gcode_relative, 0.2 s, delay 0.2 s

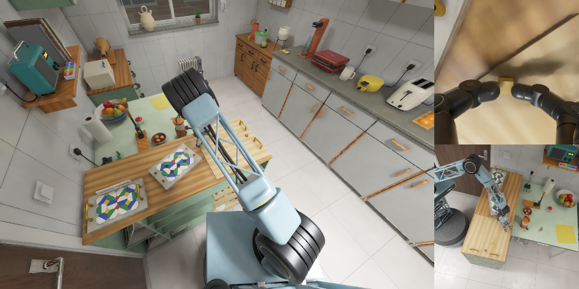R 727 284 29, 0 0 -100, 97 -23 0, 13, tips 0 -21 158, 30 118 163, 0 16 160, -30 113 166. Base. Camera 16 201 908, 62 -3 -79, -4 -100 0

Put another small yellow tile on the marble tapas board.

G91 G1 X-27.8 Y20.6 Z4.3 A0.1 B0.0 C2.2 S0.0
